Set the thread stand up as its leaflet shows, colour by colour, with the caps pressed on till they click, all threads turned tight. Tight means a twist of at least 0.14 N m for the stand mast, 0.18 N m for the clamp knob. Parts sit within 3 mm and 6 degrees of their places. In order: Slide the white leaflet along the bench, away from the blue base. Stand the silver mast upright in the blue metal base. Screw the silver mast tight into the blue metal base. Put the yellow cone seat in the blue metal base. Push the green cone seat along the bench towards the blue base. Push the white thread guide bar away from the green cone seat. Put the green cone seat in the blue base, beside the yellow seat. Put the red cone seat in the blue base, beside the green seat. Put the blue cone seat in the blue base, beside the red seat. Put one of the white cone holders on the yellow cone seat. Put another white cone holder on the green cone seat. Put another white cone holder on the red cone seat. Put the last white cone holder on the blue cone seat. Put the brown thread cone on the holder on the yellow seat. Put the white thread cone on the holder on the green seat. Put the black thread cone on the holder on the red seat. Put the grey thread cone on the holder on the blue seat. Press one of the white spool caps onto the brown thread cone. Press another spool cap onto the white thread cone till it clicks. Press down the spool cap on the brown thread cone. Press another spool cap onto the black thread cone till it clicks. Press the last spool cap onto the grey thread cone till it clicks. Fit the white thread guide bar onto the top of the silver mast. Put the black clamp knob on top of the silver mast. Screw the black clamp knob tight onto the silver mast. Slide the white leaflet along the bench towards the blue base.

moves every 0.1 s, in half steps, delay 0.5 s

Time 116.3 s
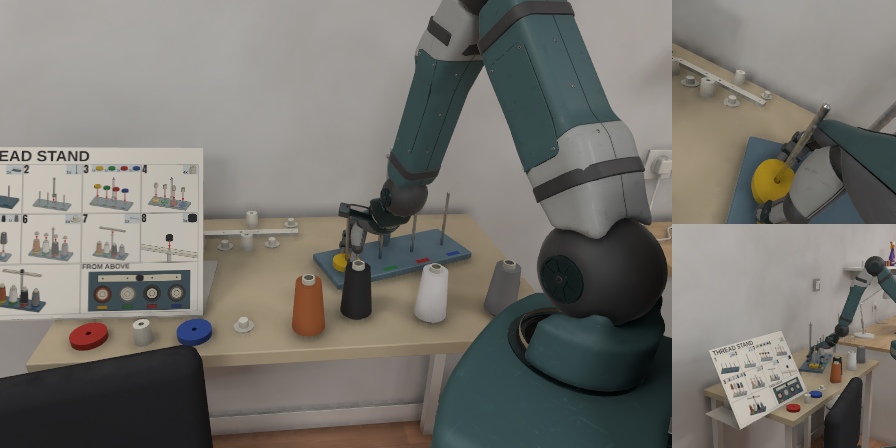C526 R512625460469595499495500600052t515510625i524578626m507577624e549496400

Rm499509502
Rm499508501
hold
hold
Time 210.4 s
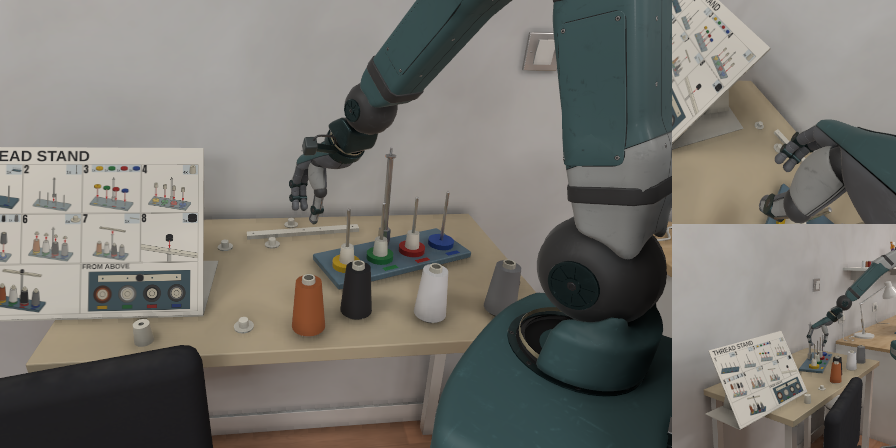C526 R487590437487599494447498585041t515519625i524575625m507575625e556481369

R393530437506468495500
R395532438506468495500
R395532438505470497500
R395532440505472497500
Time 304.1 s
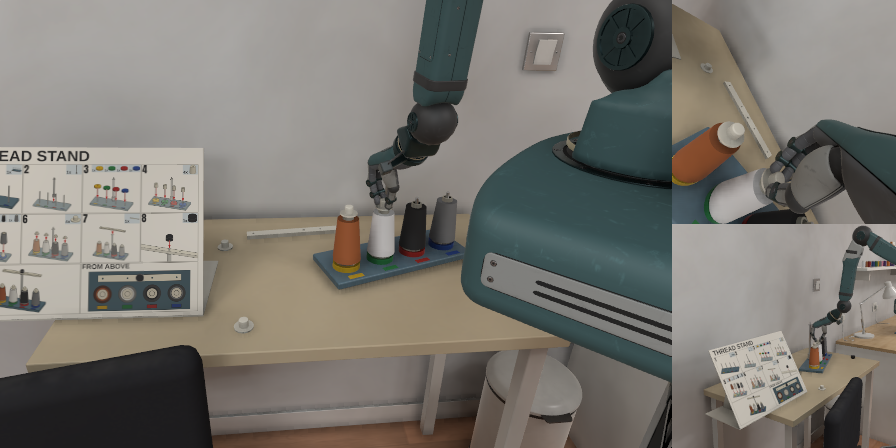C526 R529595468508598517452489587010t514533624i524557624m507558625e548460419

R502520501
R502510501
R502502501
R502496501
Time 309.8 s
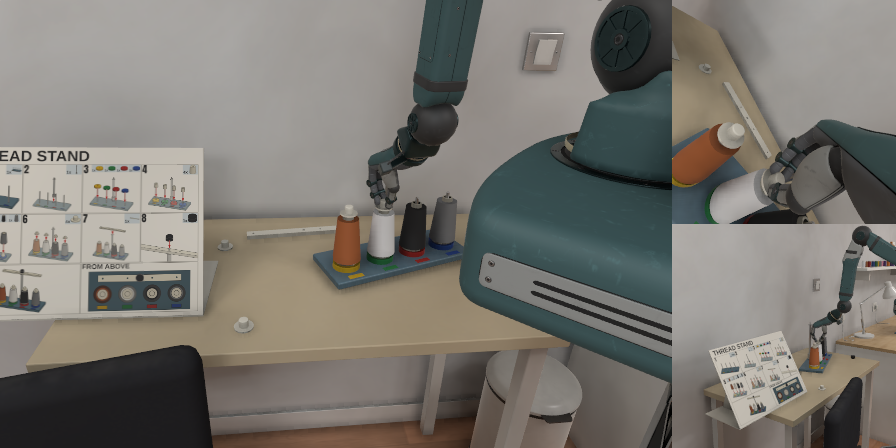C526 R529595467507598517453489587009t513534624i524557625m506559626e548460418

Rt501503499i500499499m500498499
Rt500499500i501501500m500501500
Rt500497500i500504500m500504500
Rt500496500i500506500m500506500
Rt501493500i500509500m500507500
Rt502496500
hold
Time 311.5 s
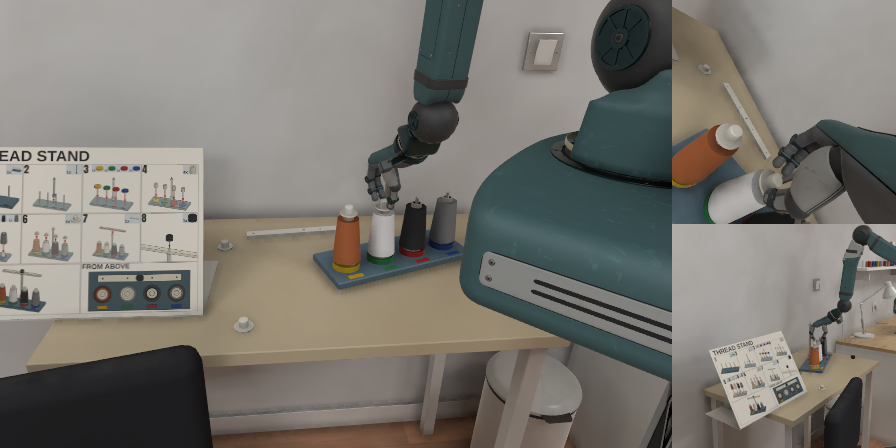C526 R529594467507598517452489587025t515527624i524567625m506567626e548458417

R452504478486502504500
R467508484493500504500
R482508491
hold
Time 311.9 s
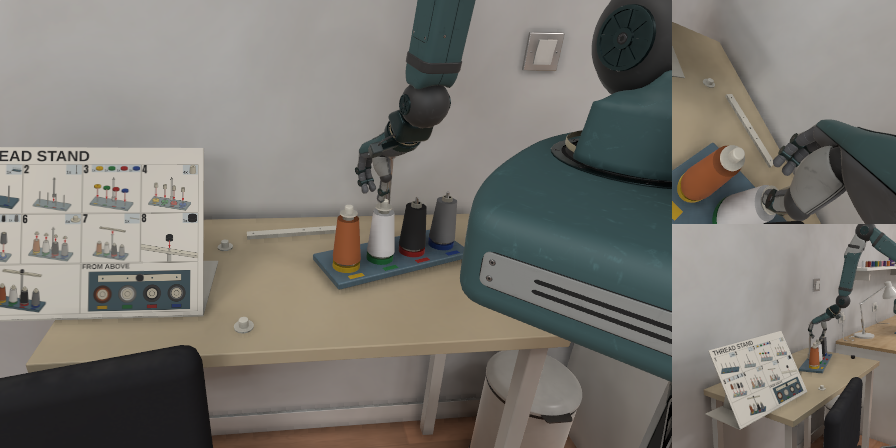C526 R520588463503600508453494588029t515525624i524569625m506569625e545453411

hold
hold
R500514500
R498528499t500504500i500496500m500495500
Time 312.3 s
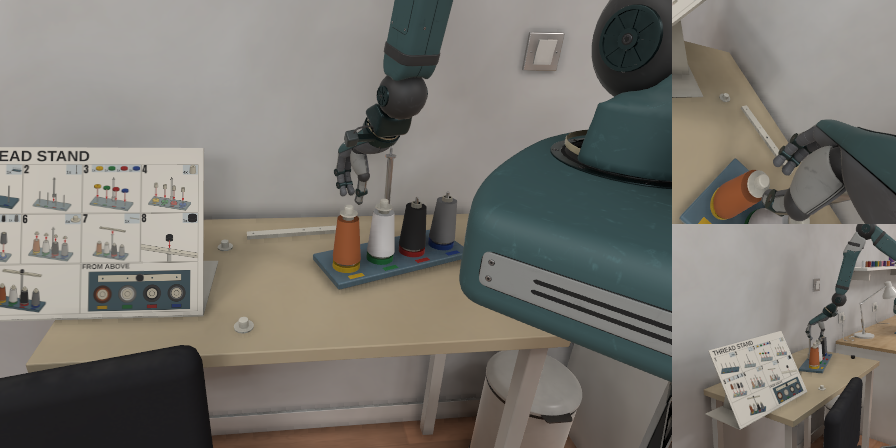C526 R512589459500600500454500589029t515525624i524569625m506569625e541453410

R500532500498500499500
R500524500t500504500i500496500m500495500
R500514500t500503500i500497500m500497500
Ri499499500
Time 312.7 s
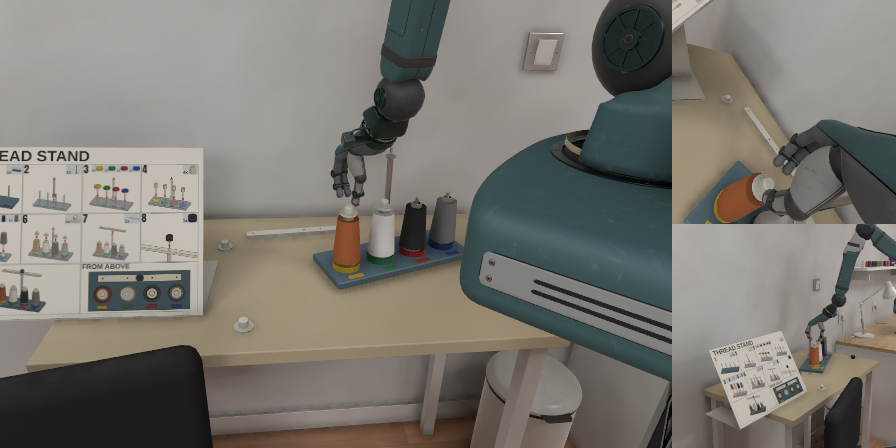C526 R511590459500600500454499589029t515525624i524569625m506569625e541454410

Ri500498500
Rt500503499i499498499m500498499
Rt500507498i499496499m500496498
Rt499503500i500496500m500496500
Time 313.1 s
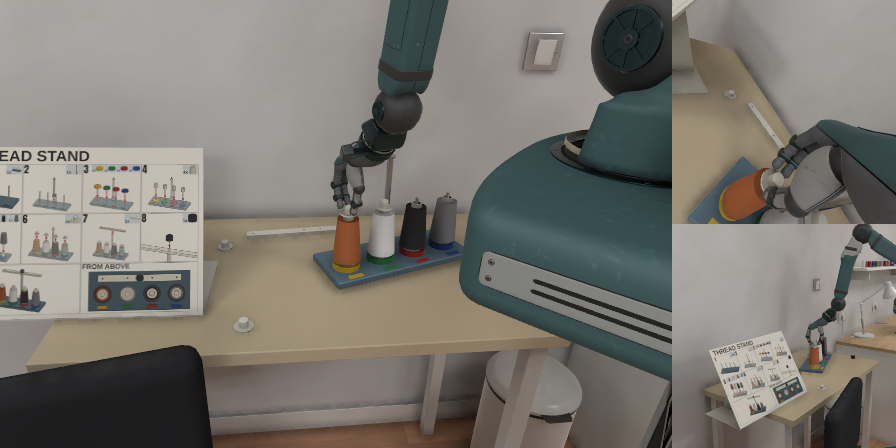C526 R511595459500600500454500589020t516529624i524564625m506564625e539458413

Ri501498501m500499501
Rt500495501i501498501m500502501
Ri500496501
Ri500495500
Ri500494500
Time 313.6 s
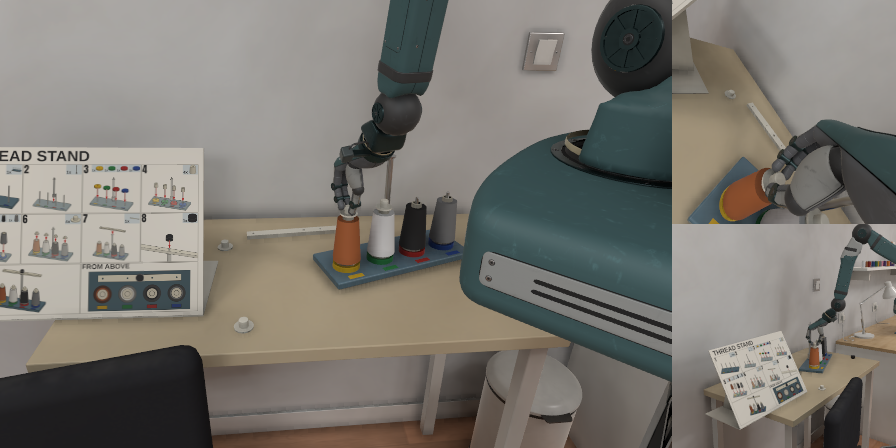C526 R511595459500600500454500589012t516533623i523560625m507561625e539458413

Rt500504499i499497498m500498499
Rt500509498i498496498m500495498
Rt501513497i498494497m499493498
R502500499t501511497
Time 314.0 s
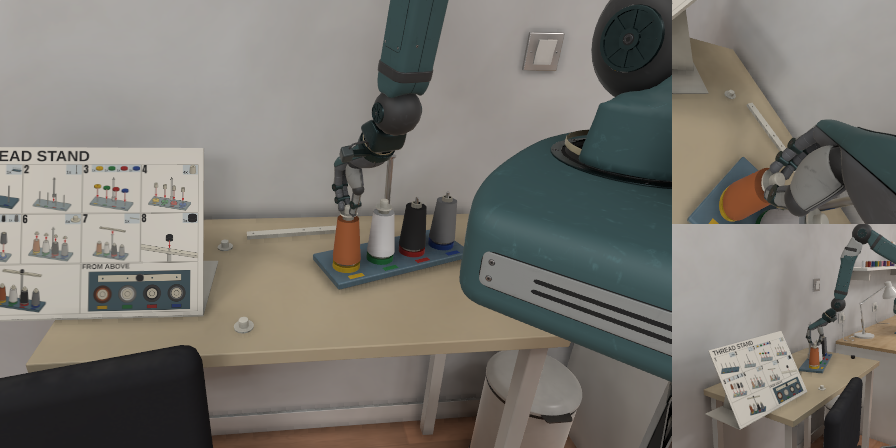C526 R511595459500600500454500589016t515529624i524558626m507563626e539458413

Rt501507498m500496499
Rt500505499
Rt500506498m500496498
Rt500508498i498493498m500495498
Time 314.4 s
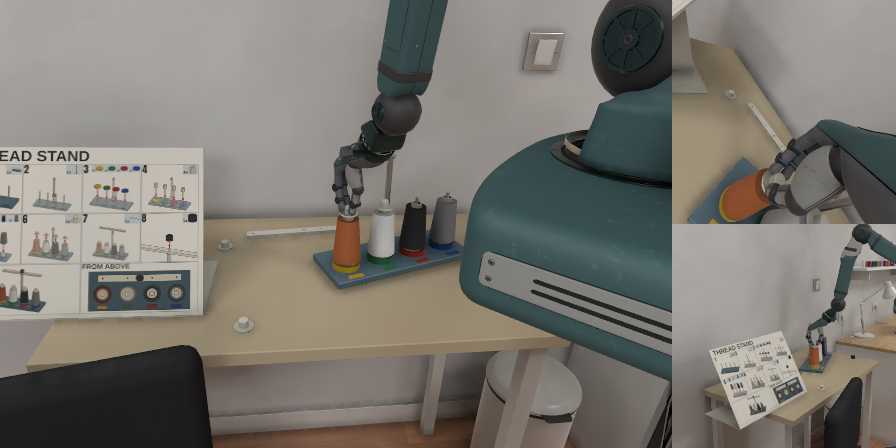C526 R511595459500600500454500589009t515534623i524556625m506560625e539458413

hold
Rt500509497
Ri499493497
hold
R502506501
R500514500
R501520498
R502526499
R503534497
R503540497
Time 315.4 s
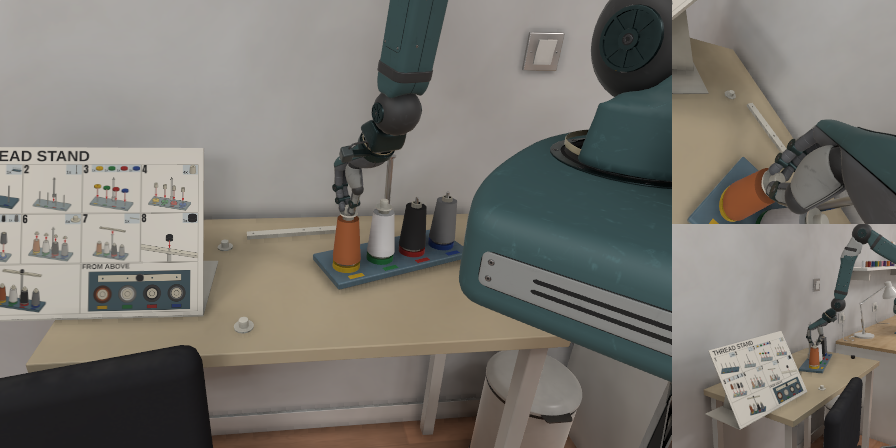C526 R511595459500600500454500589008t516535623i524556625m507560625e539458413

R503542497
hold
hold
R503526497
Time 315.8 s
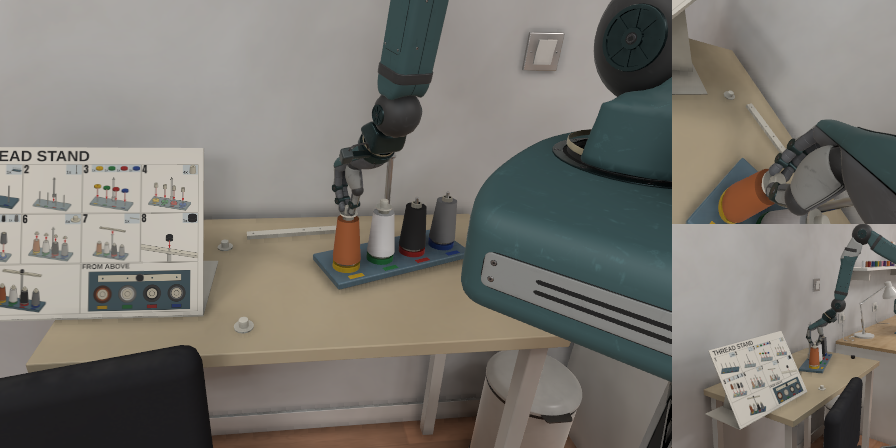C526 R511595459499600501454499589008t515533623i524554624m507558624e539459414

R503512497
R503502497
R503496497
R502494499
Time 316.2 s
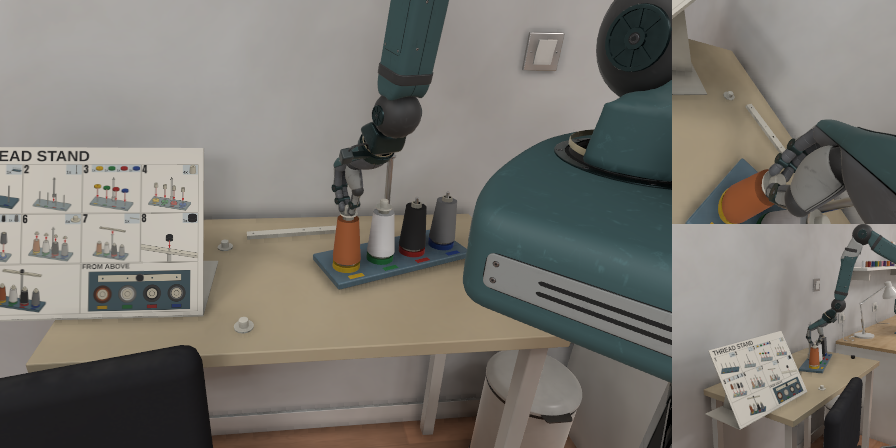C526 R511595459499600501454499589008t515533623i524554624m506558624e539459414

R502494499
hold
hold
Rt500504499i499496499m500497499
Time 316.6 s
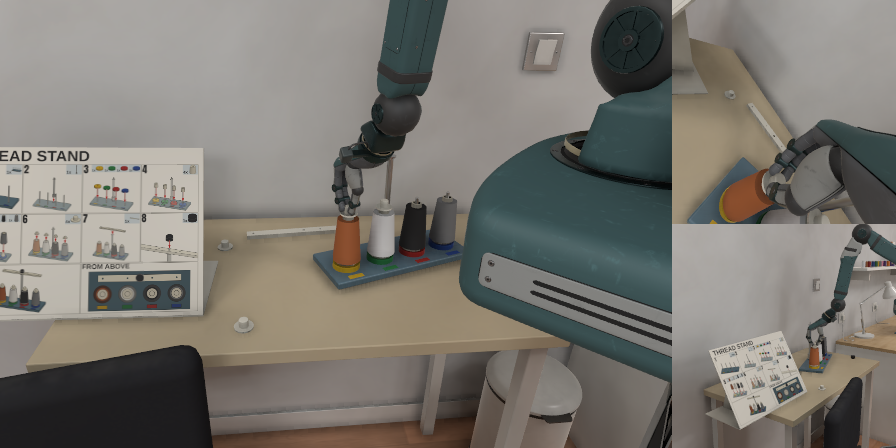C526 R511595459500600500454500589008t515534623i524555625m507559625e539458413

Rt500499500i500499500m500499500
Rt500498500i500502500m500502500
Rt500496500i500504500m500504500
Rt500494500i500511499m500506499
Rt500496501i499511500
Rt500497501i499507500m500503500
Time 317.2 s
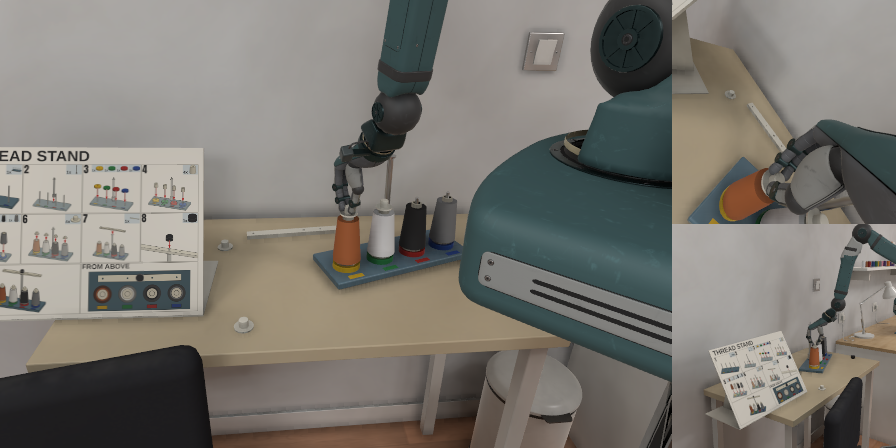C526 R511595459500600500454500589009t516534623i525556626m507560625e539457413

Ri499501500
Ri500499500
Rt500499500
hold
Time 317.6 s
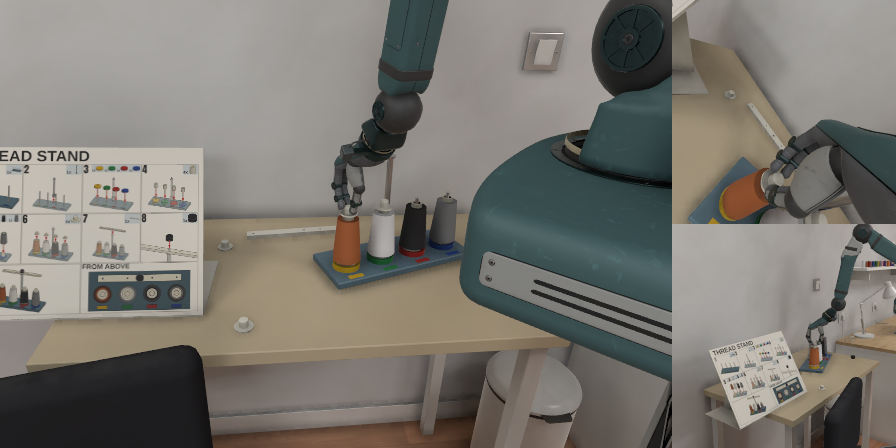C526 R511594459500600500454500589022t515529623i524566625m507566625e539457413

hold
R495484496500498500500
R486470490500496500500t500497500i500502500m500502500
R470470474500490500500
R453488461500486500500t500498500i500502500
R436510448500482500500
R426530439500478500500
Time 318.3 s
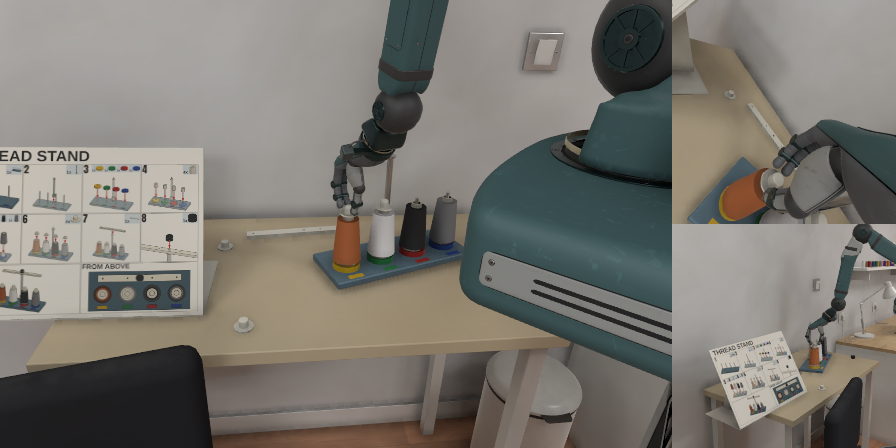C526 R511594459500600500454500589025t515527624i524567625m507567625e540456412

R424540432500476500500
R425540430500476500500
R426540426499476502500
R426542424499476502500
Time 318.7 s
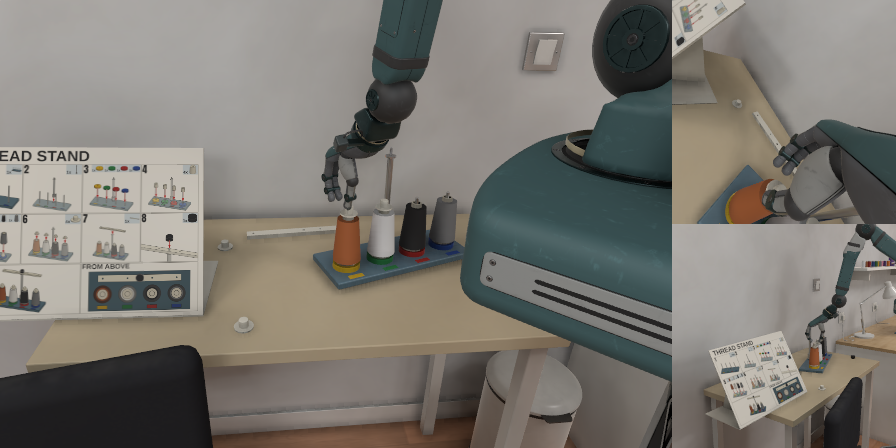C526 R504590453500600500447500585030t515524624i524569625m507569625e536454407

R429542423499476502500
R429542423500476500500
R431542421500476500500
R439542426499478502500
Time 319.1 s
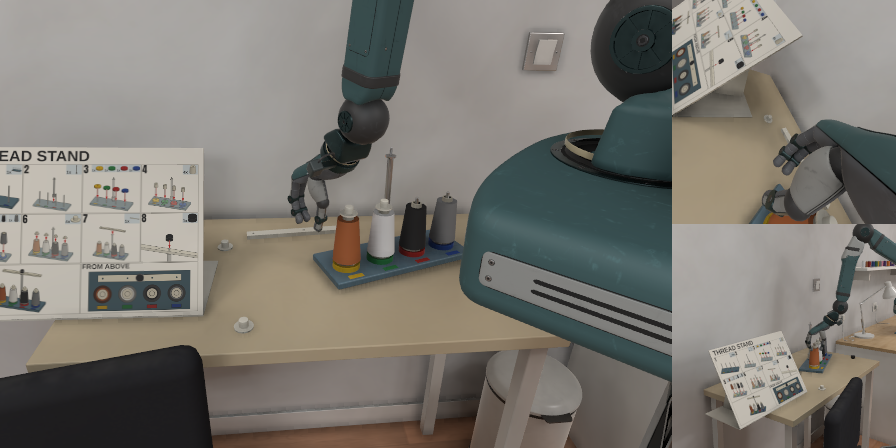C526 R490597440501600500434500575030t515524624i524569625m507569625e524460404

R452546438499484502500
R465552454500488500500
R481546473500492500500
R491536487
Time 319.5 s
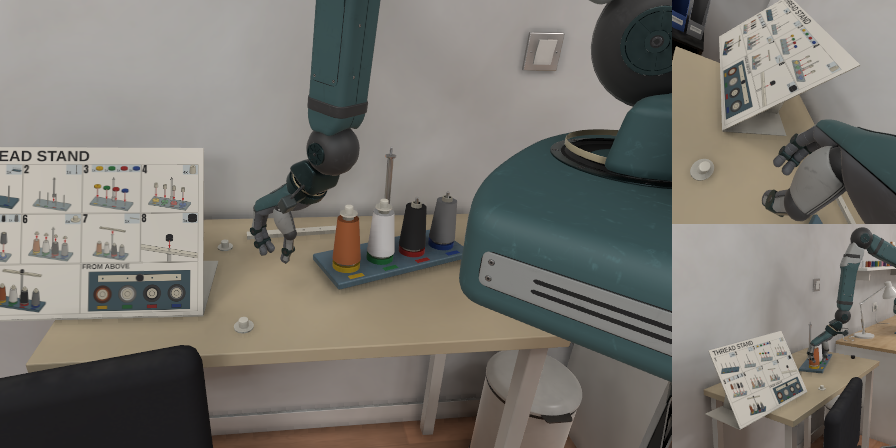C526 R476606425500600500422500563030t515524624i524569625m507569625e512468398

R497520495
hold
hold
hold
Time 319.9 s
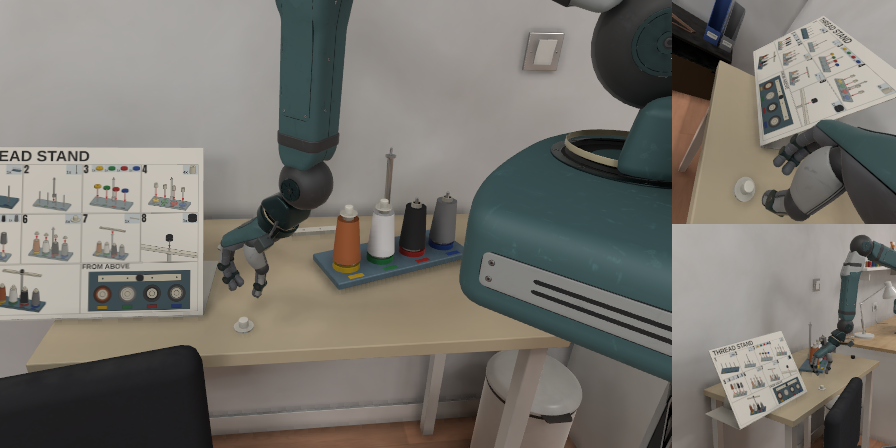C526 R467616414500600500415500553030t515524624i524569625m507569625e504477394

hold
R501516498
R502530499
R502538501
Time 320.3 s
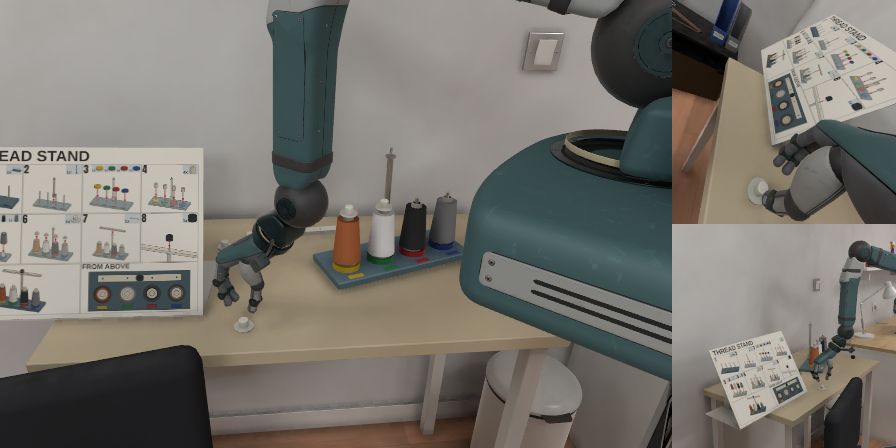C526 R466620413500600500415500553030t515524624i524569625m507569625e503480395

R501536502t500505500i500495500m500495500
R502530501
R500522500i500495500m500495500
Rt500504500i500495500m500495500
R500504500i500495500m500495500
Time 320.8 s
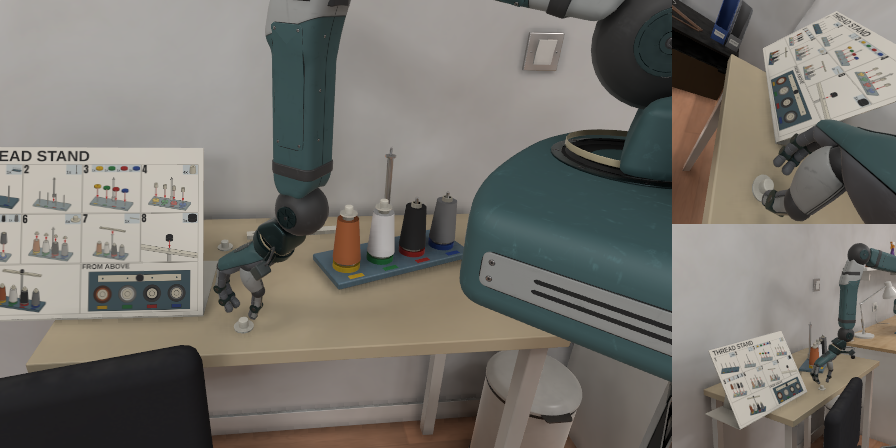C526 R466624413500600500415500553030t515524624i524569625m507569625e502484395

Rt500503500i500495500m500495500
Rt500504500i500494500m500495500
Rt500499500i500494500m500495500
Rt500501500i499498500m499500500
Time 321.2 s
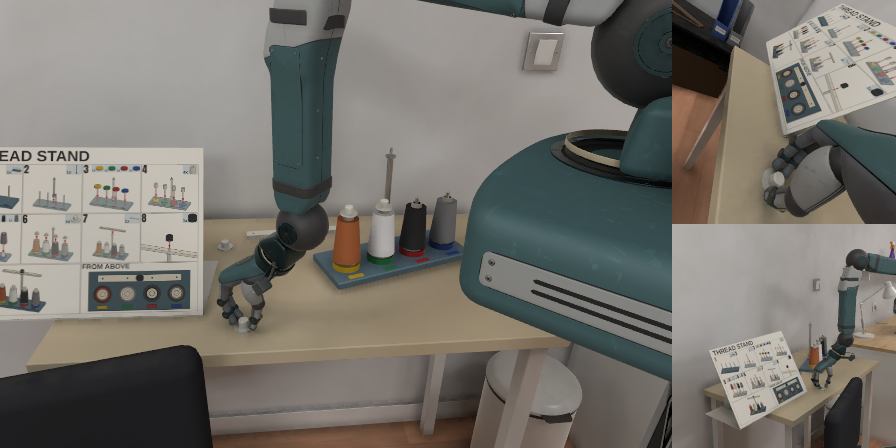C526 R466629413500600500415500553019t515529624i524563626m507563625e501489396

Rt501507498i499498498m499499499
Rt501514496i499497498m499498498
R500498500t501515496i499494498m500495498
R503480503500502500500t501513496i498492497m500495498
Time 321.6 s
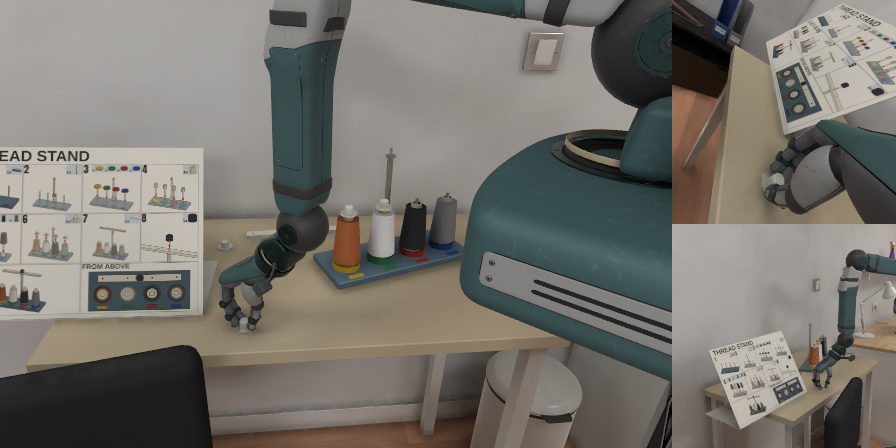C526 R467629413500600500415500553012t515531625i524558626m507558626e501489396

R511462505500504500500i498491497
R533444516500508500500
R558440530500514500500t501509498i499493498m500496499
R577442542500520500500
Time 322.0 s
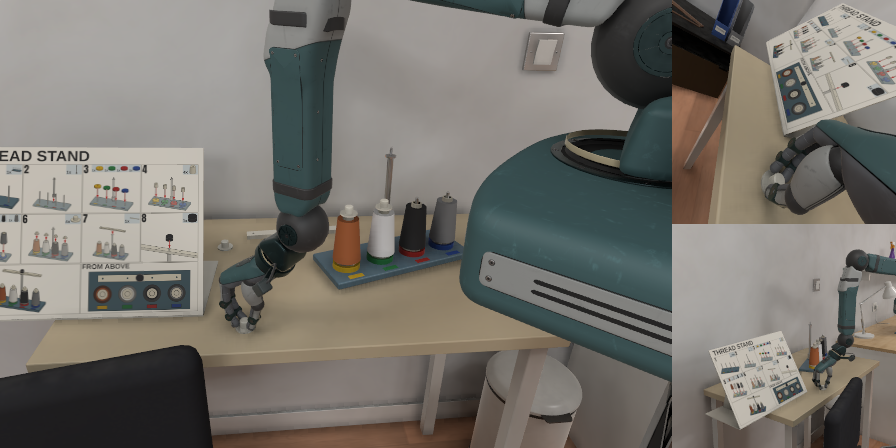C526 R467629413500600500415500553011t515533624i524559626m506558625e501489396

R588448549500522500500t501510497m500496498
R591452552501524498500t501512496m500495497
R592452556501526498500t501513496i498492497
R591454558501526498500
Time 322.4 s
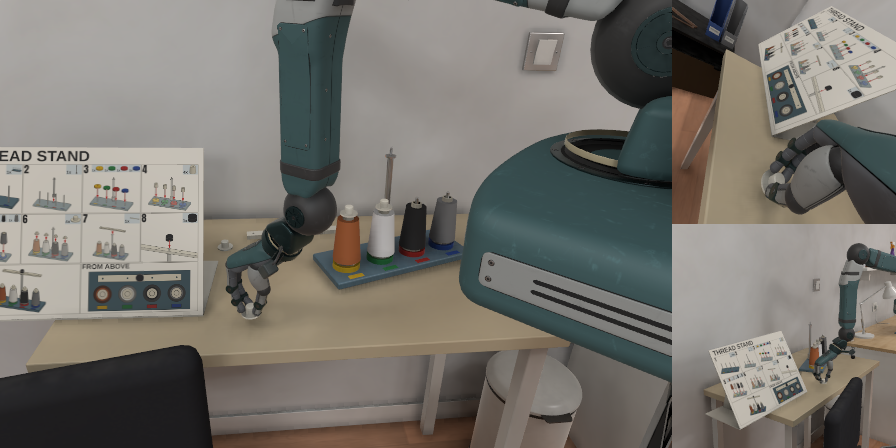C526 R473619416500600500418500558011t515532624i524559626m506558625e505479398

R591454560500528500500
R588452561498528499500
R587452565499528498500
R586454569501528498500
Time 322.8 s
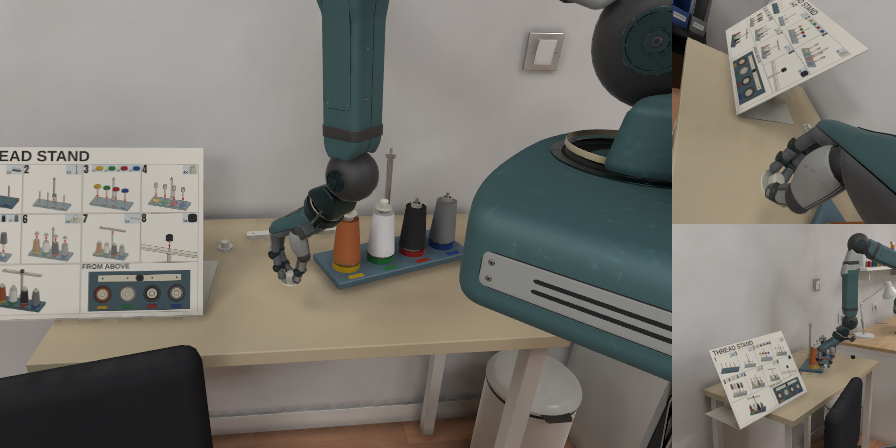C526 R490609426499600500429500570011t515532624i524559626m507557625e517468405

R588456570501528498500
R585458571501528498500
R584460575501526498500
R584464577501526498500
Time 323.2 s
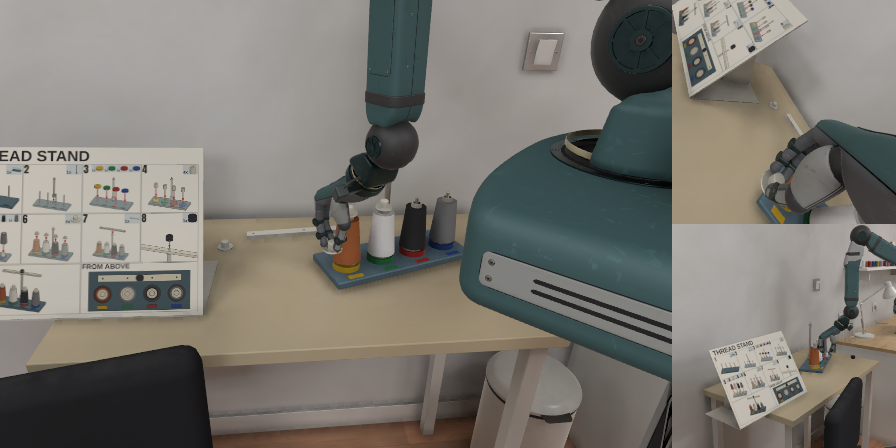C526 R508599438500600499444500583011t515532624i524559626m507557625e532459409

R585468579500526500500
R583474581500524500500
R577482577501522498500
R566496567502518499500
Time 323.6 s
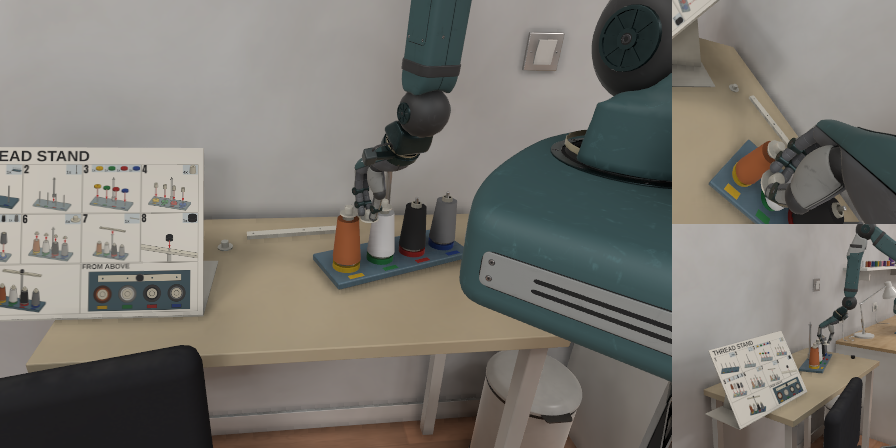C526 R524590452500600499461500592011t515532624i524559626m507557625e546451411

R553512555502514499500
R534526535500508500500t501512496i499493497m499496498
R518528518t501509497i499494498m500497499
R507520506
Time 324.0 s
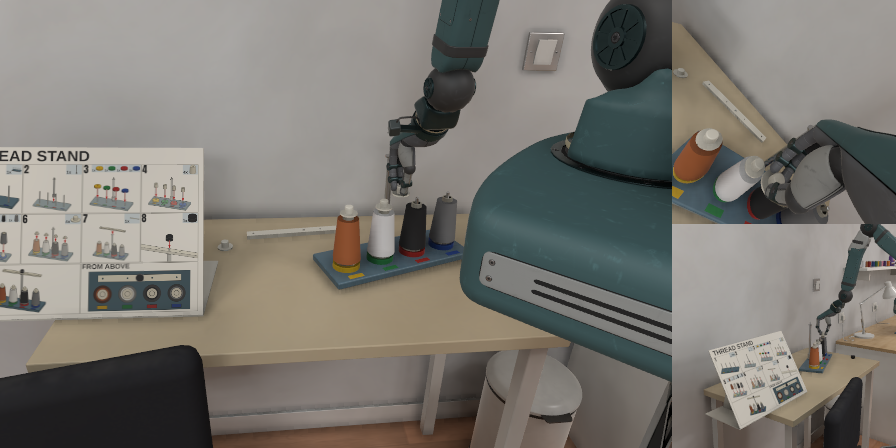C526 R540585468500600499478501597011t515532624i524559626m507557625e557449412

Rm500497499
R502500501502500501500
hold
R500500500500500500500
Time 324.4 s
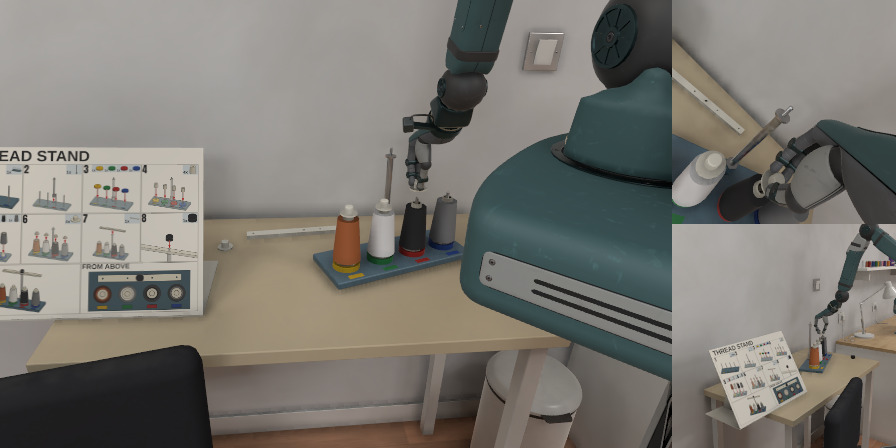C526 R547589476500600499484501599011t515532624i524559626m506557625e561454417

hold
hold
hold
R500506500502502501500
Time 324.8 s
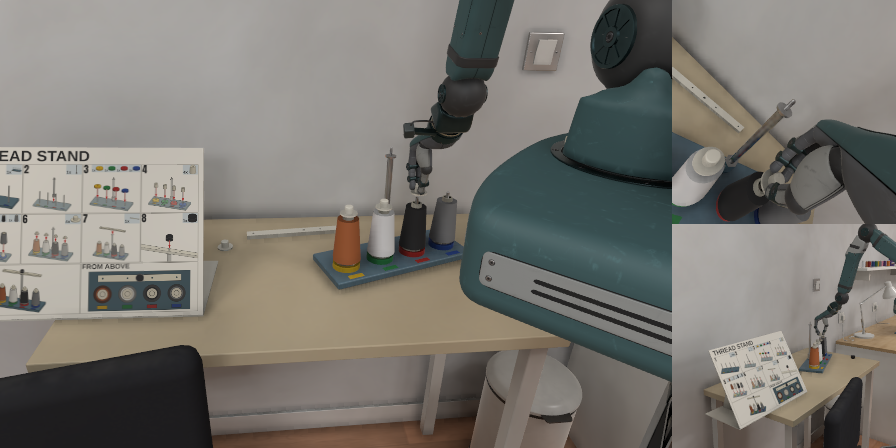C526 R548590476500600500485500599011t515532624i524559626m506558625e561455418

R499512502503502503500
R498516501
R498518501
R500516500
R501518498
R501520498500500500500t501511497i498492497m500495498
R501518498t502512497
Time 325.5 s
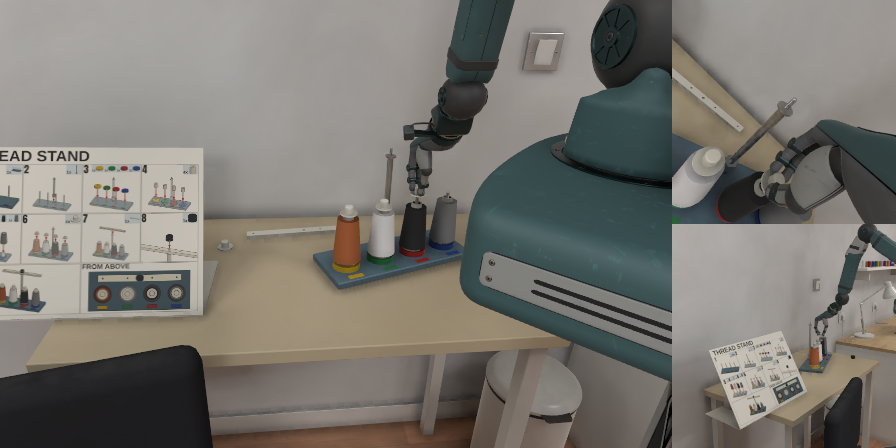C526 R548592476499600501486499599011t515532624i524559626m506558625e560457419

R501520496t501513496i498492497m500495498
R501528496
R501532496
R501538496
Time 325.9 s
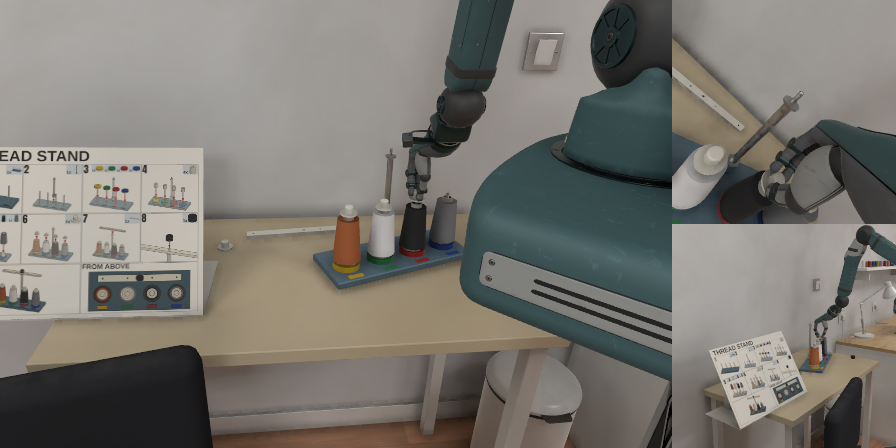C526 R547595477499600502486498599011t515533624i524559626m506558625e560459421

R501540496
hold
hold
R502524494
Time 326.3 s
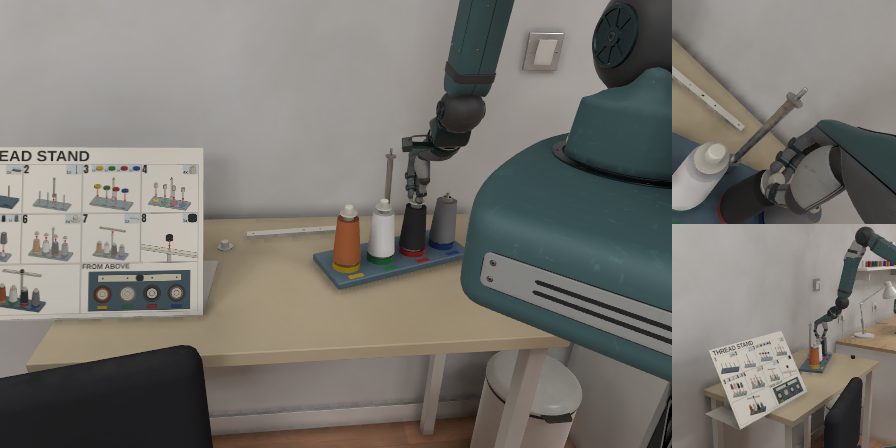C526 R547596477498600503486497599011t515532624i524559626m507557624e560460422

R502510494
R501502496
R502496494
R501494496
R501492498t501512497i498491497m499494498
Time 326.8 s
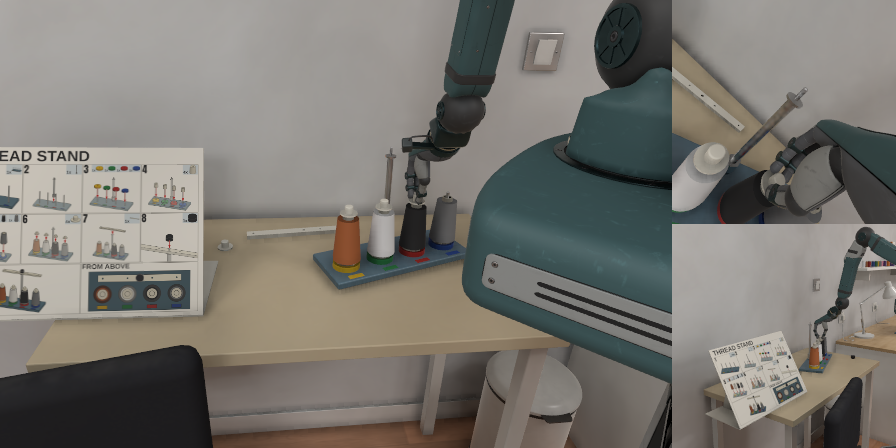C526 R547596477498600503486497599011t515531624i524559625m506556624e560460422

Ri498490497
hold
Ri499494498m500492496
hold
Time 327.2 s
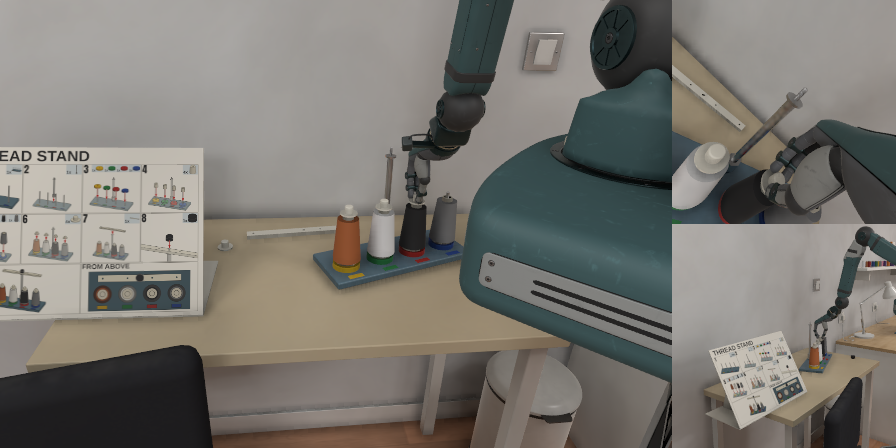C526 R547595477499600502485498599011t515533624i524560626m507558625e560459421

Rt500508497i499496498m500494497
Rt500503499i500499499m499498499
Rt500499500i500501500m499501500
Rt500497500i500503500m500503500
Rt500495500i500505500m500505500
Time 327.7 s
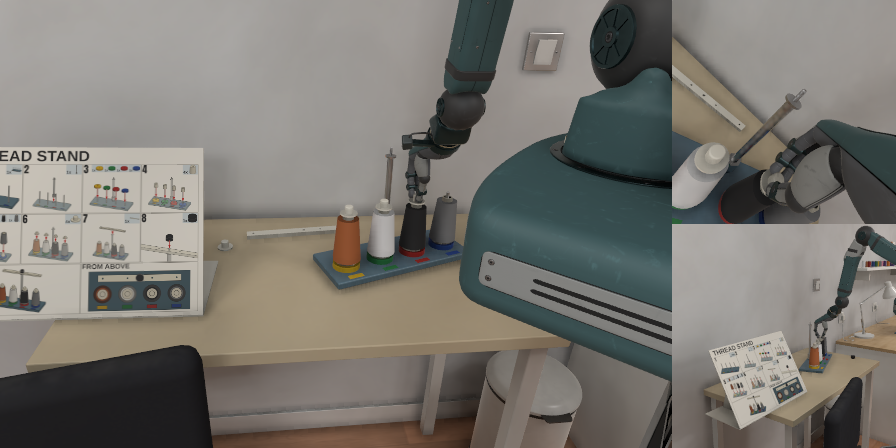C526 R547595477499600502485498599009t515533624i524557625m507558625e560459421

Rt500493500i500509500m500508500
Rt500496500i500507500m500506500
hold
Ri500501500
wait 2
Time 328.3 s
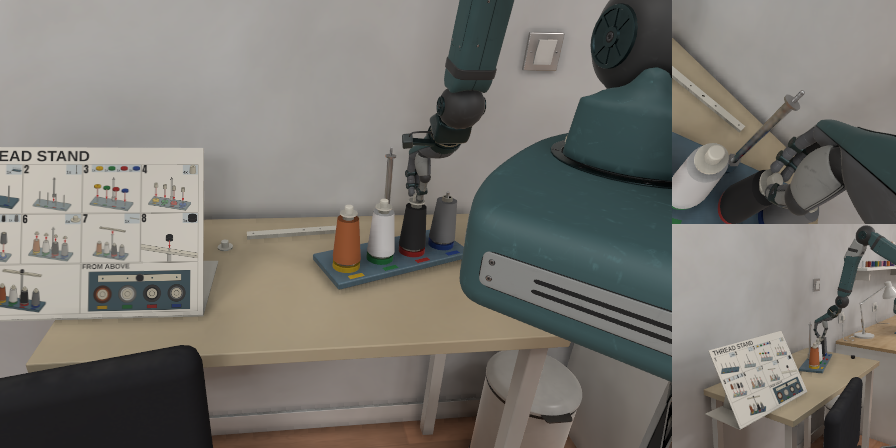C526 R547594476499600502486498599017t515530624i524561625m506562625e560458421

hold
R497480497
R493456494500498500500
R484428485500496500500
R472414475500492500500t500498500i500502500m500503500
R450422464502486499500
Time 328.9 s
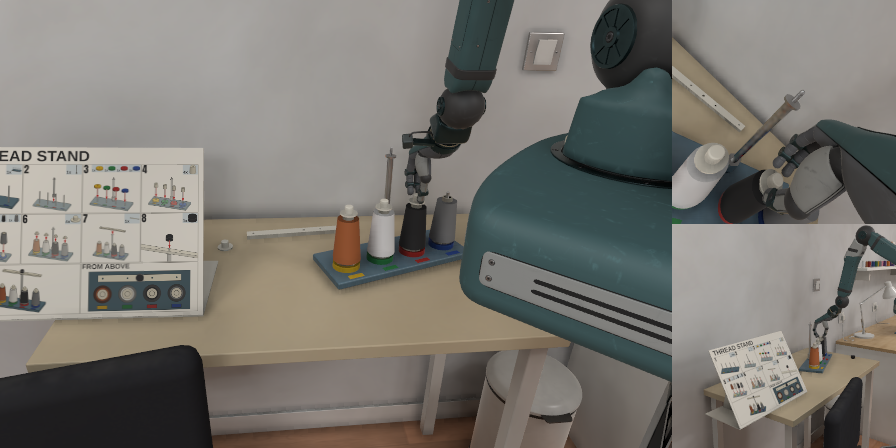C526 R547594476499600502486498599025t515526624i524567625m506567625e560459421

R429448458502478499500
R411488457503472497500
R399520462503470497500
R392540470502470499500
